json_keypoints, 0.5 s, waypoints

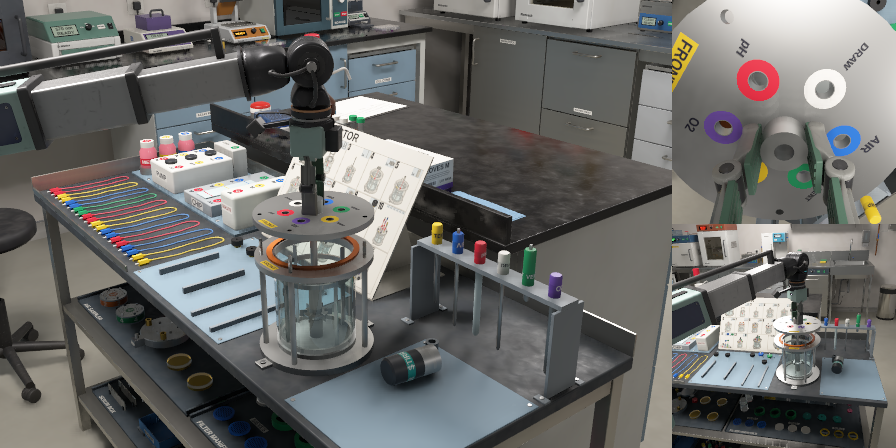R 664 -371 1050, 0 1 -100, 77 64 1, 31. Base. Camera -18 -1361 1501, 55 75 -38, 80 -60 -2
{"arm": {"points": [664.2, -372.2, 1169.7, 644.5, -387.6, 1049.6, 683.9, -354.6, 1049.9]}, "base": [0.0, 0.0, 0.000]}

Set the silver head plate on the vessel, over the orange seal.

{"arm": {"points": [662.6, -370.4, 1161.5, 646.6, -382.7, 1041.4, 678.5, -356.1, 1041.6]}}
